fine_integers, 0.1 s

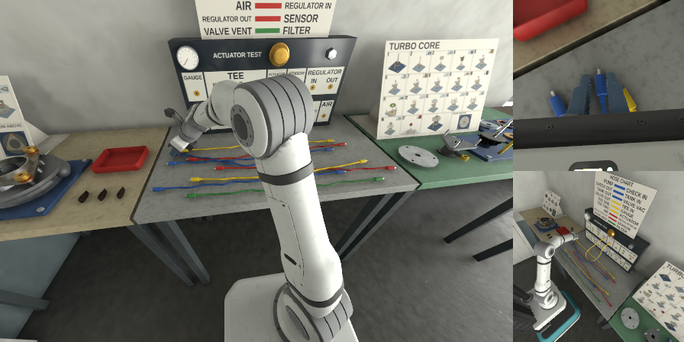R 597 387 862, 28 63 -73, 91 -40 0, 19. Base. Camera 5 139 1278, 72 -10 -69, -14 -99 0
59722,38656,86242,-21745,-14166,-8683,1869,0,0,0

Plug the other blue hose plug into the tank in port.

59735,38661,85815,-21749,-14159,-8670,1867,1,0,3
